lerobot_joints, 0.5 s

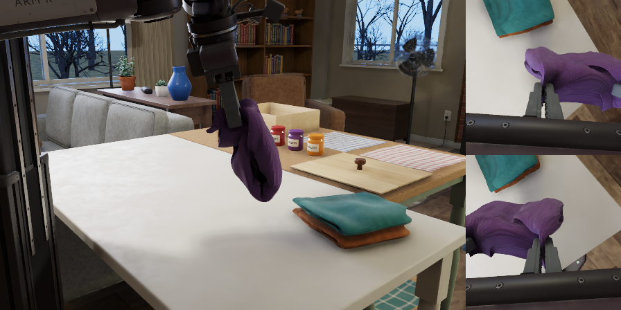R joints -32 5 -21 135 -12 -88 31, 301 -74 256, 21 20 -96, 3 -98 -20, 5. L joints 68 40 -104 133 -66 -48 171, 301 64 256, 30 -19 -93, -6 -98 18, 5. Torso joints 914. Base. Camera 297 -720 367, 0 97 -26, 100 0 0
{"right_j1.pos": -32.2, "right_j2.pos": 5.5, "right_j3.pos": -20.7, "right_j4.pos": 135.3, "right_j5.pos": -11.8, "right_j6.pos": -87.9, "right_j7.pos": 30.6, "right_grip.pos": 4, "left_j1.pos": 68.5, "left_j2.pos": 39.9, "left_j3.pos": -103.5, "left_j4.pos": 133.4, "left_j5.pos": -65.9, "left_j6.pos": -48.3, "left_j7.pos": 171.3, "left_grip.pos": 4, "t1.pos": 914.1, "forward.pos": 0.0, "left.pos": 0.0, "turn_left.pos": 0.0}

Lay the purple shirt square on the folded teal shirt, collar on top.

{"right_j1.pos": -30.6, "right_j2.pos": 5.0, "right_j3.pos": -21.0, "right_j4.pos": 134.4, "right_j5.pos": -10.9, "right_j6.pos": -88.5, "right_j7.pos": 32.2, "right_grip.pos": 3, "left_j1.pos": 69.2, "left_j2.pos": 41.8, "left_j3.pos": -103.2, "left_j4.pos": 132.2, "left_j5.pos": -63.2, "left_j6.pos": -45.9, "left_j7.pos": 164.6, "left_grip.pos": 2, "t1.pos": 914.2, "forward.pos": -0.1, "left.pos": 0.2, "turn_left.pos": 0.0}
